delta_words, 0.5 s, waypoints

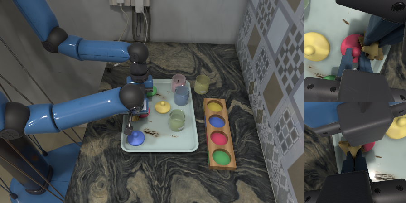R -67 699 562, -1 88 47, 100 1 2, 7. L -49 718 612, 2 98 -21, -100 0 -9, 16. Base. Camera 752, -1 75 66, 100 1 0

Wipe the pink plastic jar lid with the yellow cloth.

R right 4 down 27 away 10 tipaway 0 open 1 L down 4 away 1 tipaway 0 close 16 B500500500
